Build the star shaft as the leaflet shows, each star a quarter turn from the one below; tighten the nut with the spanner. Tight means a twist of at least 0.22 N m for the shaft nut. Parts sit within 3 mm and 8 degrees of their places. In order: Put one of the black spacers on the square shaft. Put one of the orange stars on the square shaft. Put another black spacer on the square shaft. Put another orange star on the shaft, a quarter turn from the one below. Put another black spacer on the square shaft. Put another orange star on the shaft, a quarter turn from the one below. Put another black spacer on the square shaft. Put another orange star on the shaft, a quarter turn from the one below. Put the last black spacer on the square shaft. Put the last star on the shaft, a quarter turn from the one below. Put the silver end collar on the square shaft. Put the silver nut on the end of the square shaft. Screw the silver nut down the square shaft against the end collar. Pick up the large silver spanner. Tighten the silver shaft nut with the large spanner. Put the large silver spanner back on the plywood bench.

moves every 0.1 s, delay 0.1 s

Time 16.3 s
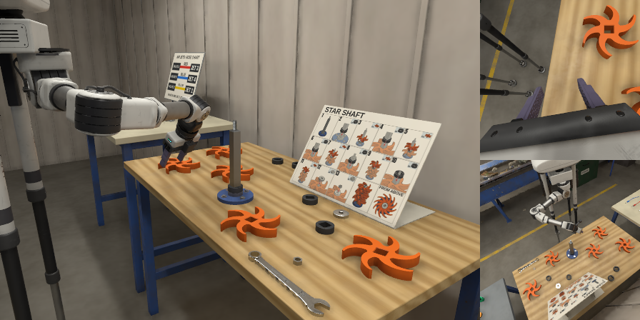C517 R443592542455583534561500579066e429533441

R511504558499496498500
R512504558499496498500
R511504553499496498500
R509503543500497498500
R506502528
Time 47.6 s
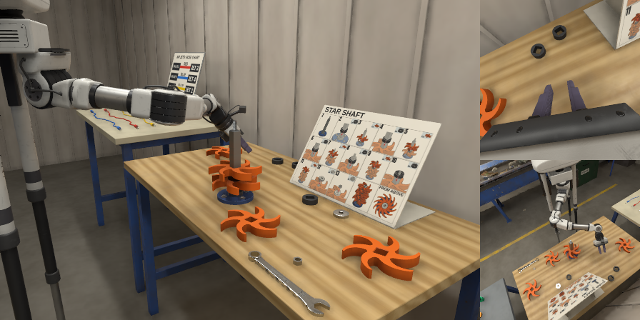C517 R512594585561577519530500405029e455537486

R561509508501502498500
R559509507501501497500
R551508505501501498500
R540506503501501498500
R524502500
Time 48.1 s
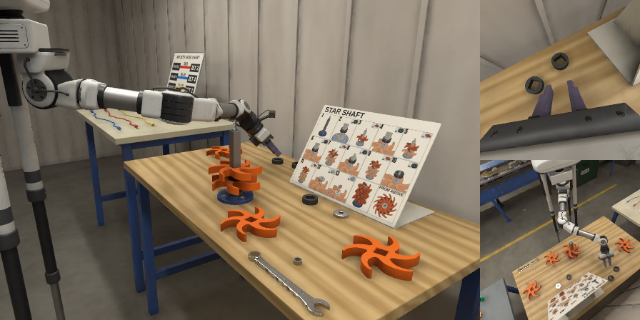C517 R540599590563575518528500404029e457540503

hold
hold
hold
hold
R501500500
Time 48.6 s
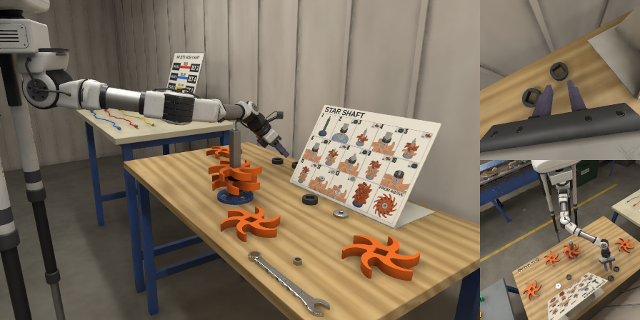C517 R546599590564574518527500404029e457541506

R501501500500500500537
R505504502
R509508503
R512510504
R512510504
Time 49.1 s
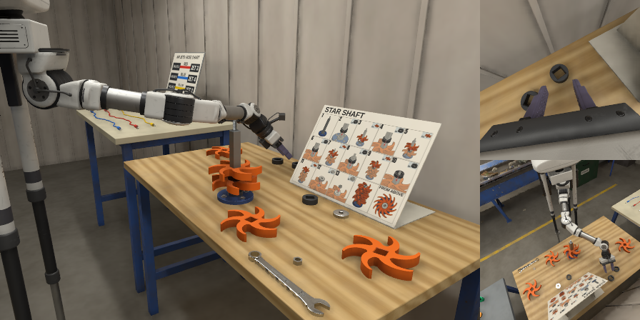C517 R549601591564574518527500404056e457541509

R512510504
R512510504
R512510504
R512510504
R512510504
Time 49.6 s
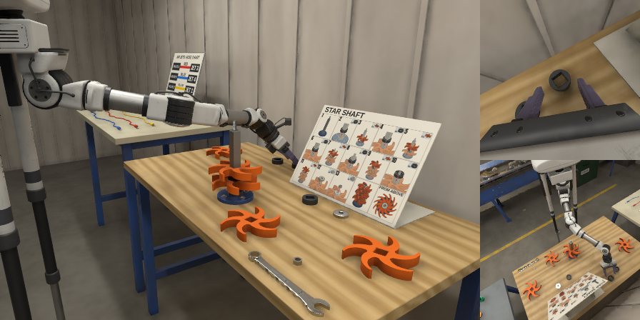C517 R555606593564574518527500404066e456544518

R512509503
R512508504
R511508503
R506506502
R502503500
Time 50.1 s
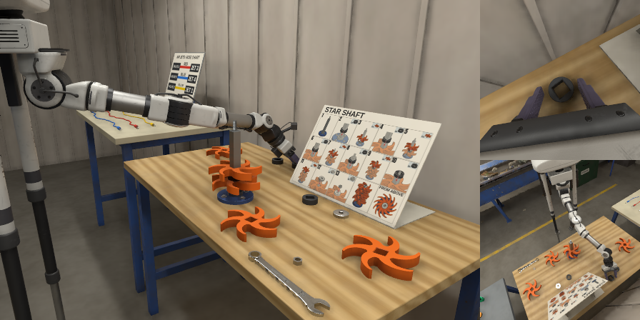C517 R561611595564574518527500404066e453547530

hold
hold
hold
R500500500500500500469
hold
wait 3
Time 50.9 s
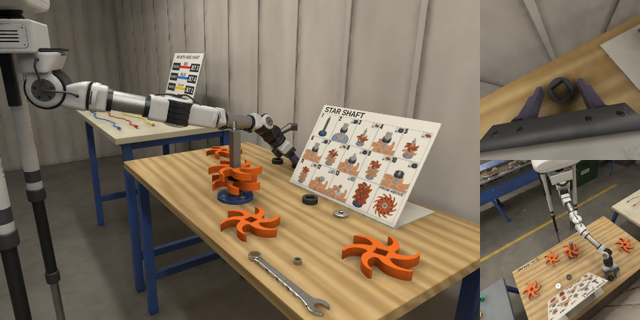C517 R561611595565574518527500404061e452547532

hold
hold
hold
R500493499
R499480498
R496466494
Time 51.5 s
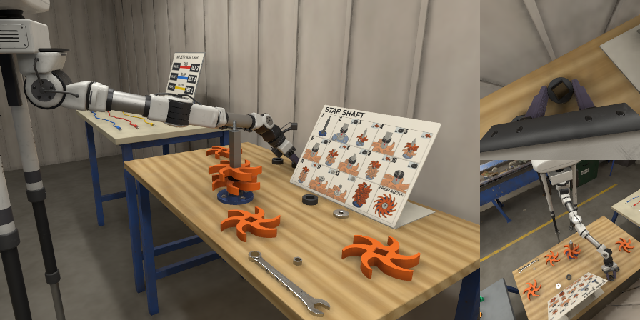C517 R561609595565574518527500404046e452547531

R490459488
R484457479500501500500
R478459472
R474461467500502501500
R473463464500502501500
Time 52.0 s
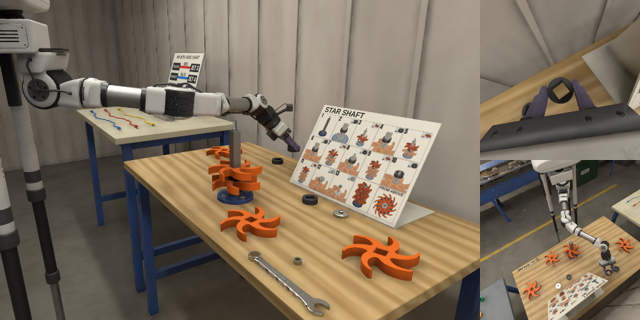C517 R552588584565574517525500403046e458535503

R473463464500502501500
R472463464500502501500
R472462465500502501500
R472463465500502500500e489476458
R473463465500502500500e487473461
